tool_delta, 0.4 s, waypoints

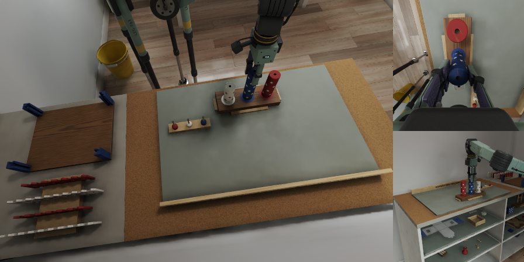R 150 514 418, 0 100 0, 9 0 -100, 36. Base. Camera 682, -7 92 40, 100 8 0

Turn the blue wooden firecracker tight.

R500500502500500605492 B500500500
